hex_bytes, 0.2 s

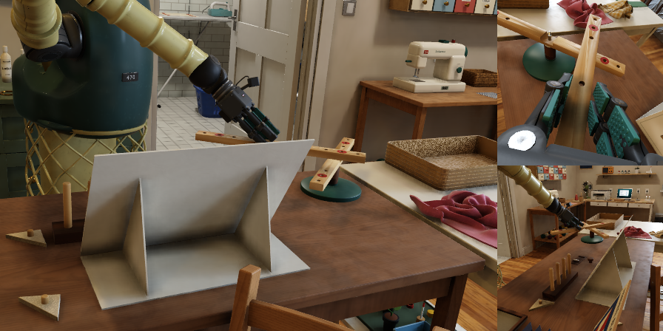R 80 404 1376, 75 65 -15, -20 0 -98, 33. Camera 567, 3 33 94, 100 -8 0

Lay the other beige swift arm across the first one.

9156A19747557F2883FFF
